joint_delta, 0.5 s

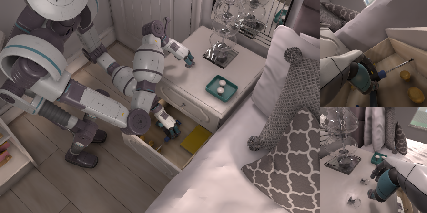R joints 85 -1 -73 110 7 -115 108, 604 265 737, 15 28 -95, 89 -46 1, 39, tips 22 28 153, 34 88 154, 9 87 154. L joints 29 17 -29 103 1 -36 13, 589 23 374, 23 -11 -97, -88 39 -26, 25, tips 21 -34 153, 33 -77 154, 9 -80 154. Torso joints 269. Base. Camera 793 -896 2018, -15 55 -82, 97 23 -3

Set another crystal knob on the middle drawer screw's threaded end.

R595490396502622499649501t500500501i500500500m500501500 L499499500500500501501485t506461484i498516495m499518492 B500500500
